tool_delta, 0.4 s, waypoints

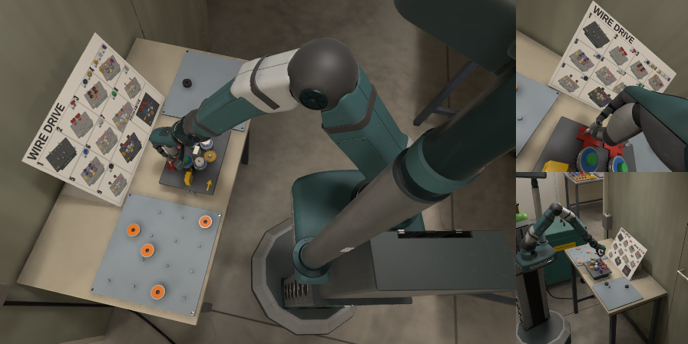R -219 844 409, -4 100 -8, -89 0 46, 3, tips 16 34 124, 16 60 125, 7 45 64. Base. Camera 1827, 4 92 39, 100 -5 0

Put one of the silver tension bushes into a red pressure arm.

R501500504499501501497t501506498i501494499m500500500
